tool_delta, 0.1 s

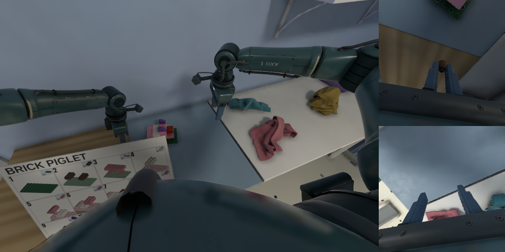R 106 395 410, -1 100 0, -12 0 99, 60. L -287 506 358, -18 98 -8, 44 1 -90, 14. Base. Head -15 50. Camera 1365, 0 77 64, 100 0 0

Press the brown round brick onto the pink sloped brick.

R500500500 L525499488505499518486 B500500500 E501499
